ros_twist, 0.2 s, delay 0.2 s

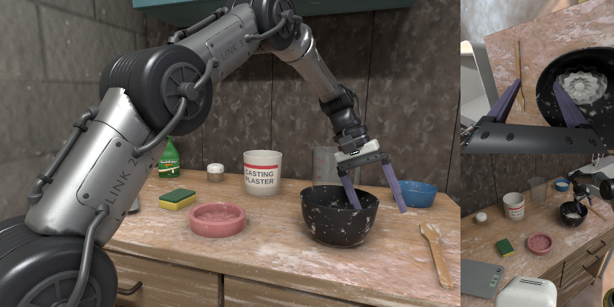R 492 -301 932, -10 -41 -91, 20 88 -42, 68. Camera -139 -206 1161, 92 33 -20, 34 -94 0

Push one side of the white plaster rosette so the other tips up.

twist: {linear: {x: -0.003, y: 0.000, z: -0.031}, angular: {x: 0.00, y: 0.00, z: 0.00}}
gripper: {position: 0.068}
